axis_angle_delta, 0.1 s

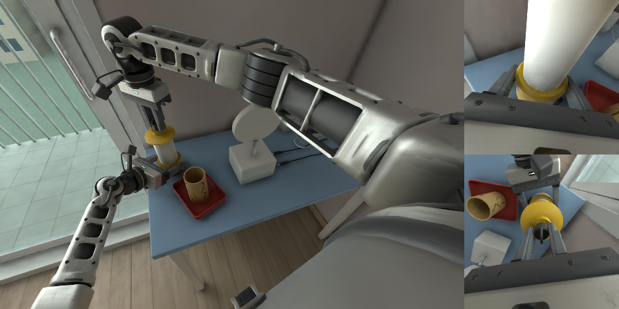R 569 -71 190, 0 0 -100, 85 53 0, 24. L 570 -72 35, 47 -80 -37, -86 -51 0, 79. Base. Head -30 47. Camera 109 -40 516, 58 -34 -74, -50 -86 0

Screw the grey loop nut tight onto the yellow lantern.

right position: 0.0 0.0 0.0; rotation: 0.00 0.00 -1.00 27.0; gripper: 0.0
left position: 0.0 0.0 0.0; rotation: 0.69 0.24 0.68 0.2; gripper: 6.9
base: 0.0 0.0 0.0
